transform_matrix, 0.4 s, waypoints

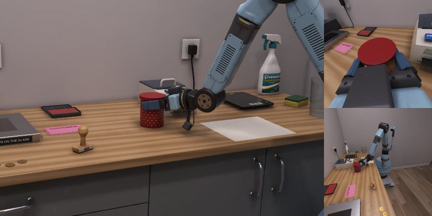R 582 -541 80, 48 -84 -26, -87 -50 0, 83. Camera 1418 1057 548, -46 -85 -26, -88 47 4
matrix: 0.124 -0.867 0.483 0.582 -0.224 -0.499 -0.837 -0.541 0.967 -0.005 -0.256 0.080; gripper: 0.083

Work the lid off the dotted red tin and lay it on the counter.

matrix: 0.199 -0.867 0.458 0.581 -0.351 -0.499 -0.792 -0.539 0.915 -0.003 -0.404 0.078; gripper: 0.073
